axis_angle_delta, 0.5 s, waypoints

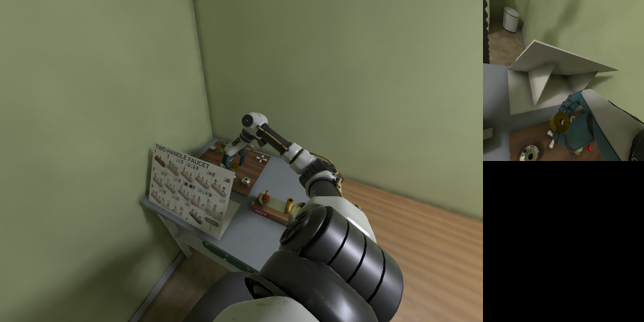R 427 -446 175, 1 0 -100, 51 86 0, 35, tips 15 21 125, 23 72 126, 6 71 125, -10 41 59, -21 40 54. Base. Head -48 42. Camera 39 -66 690, 50 -55 -67, -74 -67 0

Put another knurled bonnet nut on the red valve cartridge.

position: 0.0 -0.2 0.0; rotation: 0.66 0.60 0.45 0.1; gripper: 2.0; thumb: -0.1 0.6 -0.1; index: 0.1 -0.3 -0.1; middle: 0.0 -0.4 -0.1; ring: 0.0 0.0 -0.1; little: 0.0 0.0 0.0
base: -8.3 0.8 -5.0
head: 0.2 0.0
